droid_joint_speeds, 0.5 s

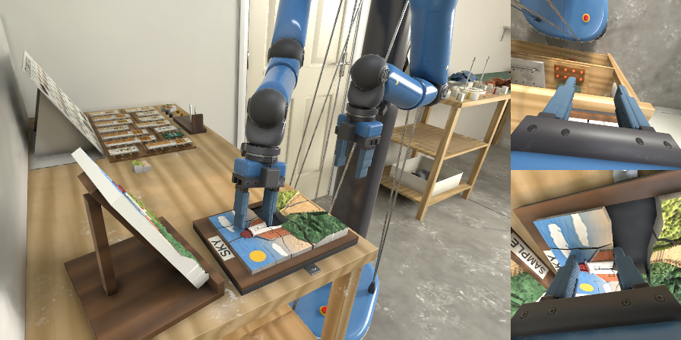R joints -49 40 47 -2 -70 -41, 505 259 41, 21 20 -96, -98 3 -21, 54. L joints 8 -34 143 0 -109 -9, 219 236 91, 0 0 -100, 0 100 0, 60. Torso joints 766. Base. Camera 793 708 416, -48 -76 -44, -86 51 5

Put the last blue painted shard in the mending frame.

[-0.01, -0.02, 0.03, 0.00, -0.01, 0.01, 0.42, 0.00, 0.00, 0.00, 0.00, 0.00, 0.00, 0.36, 0.000, 0.000, 0.000, 0.000]
